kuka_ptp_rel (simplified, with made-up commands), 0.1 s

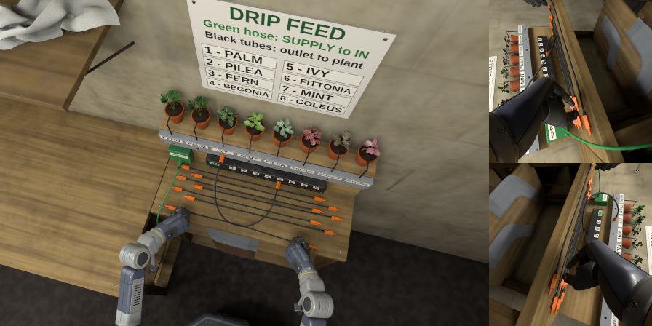R joints 47 14 -44 102 35 -56 -90, 567 -204 816, 74 -27 -61, 35 94 0, 2, tips 15 35 124, 16 59 125, 6 44 75, -10 40 66, -21 39 60. L joints 44 14 -34 101 40 -59 -98, 567 240 816, 74 27 -61, -36 93 -1, 2, tips 15 -35 124, 16 -59 126, 6 -44 74, -10 -40 66, -22 -39 59. Torso joints 497. Base. Camera 345 -47 1985, 36 9 -93, 25 -97 1

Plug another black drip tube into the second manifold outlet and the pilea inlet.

R: PTP_REL {A1 -2.03, A2 -1.12, A3 0.24, A4 0.67, A5 -7.09, A6 1.74, A7 6.66}
R: GRIP(2.2)
L: PTP_REL {A1 -1.31, A2 -1.05, A3 -0.02, A4 0.70, A5 -5.25, A6 2.27, A7 4.96}
L: GRIP(1.5)
